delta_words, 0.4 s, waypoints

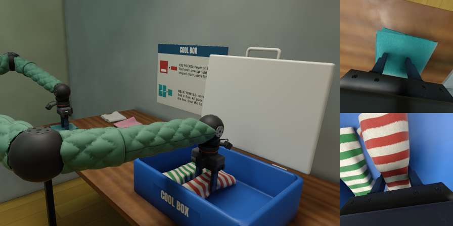R 140 475 787, 0 100 1, 67 1 -75, 53. L -588 492 1388, 0 100 0, -63 0 78, 49. Camera 525, 1 27 96, 100 -3 0

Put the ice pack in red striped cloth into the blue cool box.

R left 11 down 6 away 12 ccw 1 close 10 L up 1 tipaway 0
